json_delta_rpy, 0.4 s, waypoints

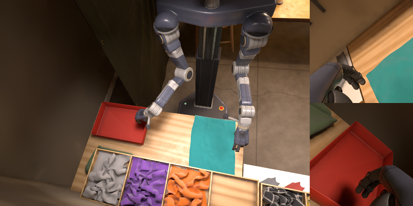R 424 -362 148, 0 1 -100, 1 -100 -1, 34, tips 15 22 124, 23 71 125, 6 71 125, -10 40 66, -21 39 60. L 466 232 158, 2 0 -100, -100 -1 -2, 60, tips 15 -10 125, 24 -85 125, 6 -84 125, -10 -40 66, -22 -39 59. Base. Camera 860 39 1436, -40 -24 -88, -22 96 -16

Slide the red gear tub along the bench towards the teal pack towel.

{"right": {"position": {"x": -0.6, "y": -0.4, "z": -85.0}, "grip": 0.36, "thumb": {"thumb_x": 0.5, "thumb_y": -0.3, "thumb_z": -0.5}, "index": {"index_x": 0.0, "index_y": 0.8, "index_z": -0.1}, "ring": {"ring_x": 0.0, "ring_y": 0.0, "ring_z": 0.2}, "little": {"little_x": 0.1, "little_y": 0.0, "little_z": 0.1}}, "left": {"position": {"x": -1.1, "y": -0.2, "z": -84.7}, "index": {"index_x": -0.1, "index_y": -0.3, "index_z": 0.7}, "middle": {"middle_x": 0.0, "middle_y": -0.1, "middle_z": 0.0}, "ring": {"ring_x": 0.0, "ring_y": 0.0, "ring_z": 0.1}, "little": {"little_x": 0.2, "little_y": 0.0, "little_z": 0.0}}, "base": {"forward": 0.0, "left": 0.2, "turn_left": 0.0}}
